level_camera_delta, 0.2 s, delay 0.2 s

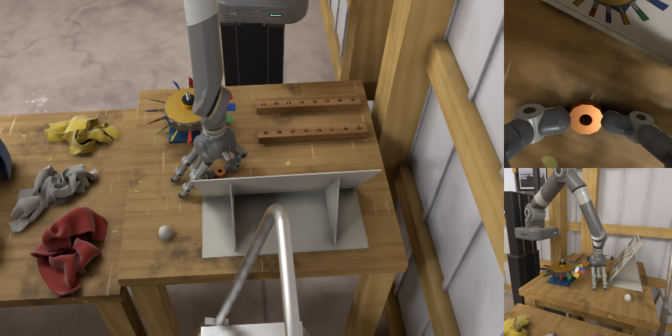R -123 1214 977, 0 100 0, -90 0 -43, 28, tips 0 -29 157, 30 120 161, 0 22 159, -30 120 161. Base. Camera 1217, -2 77 63, 100 3 0

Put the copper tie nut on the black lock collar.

R501492500500500500484t500508498i500488508m500490496r500488508 B500500500
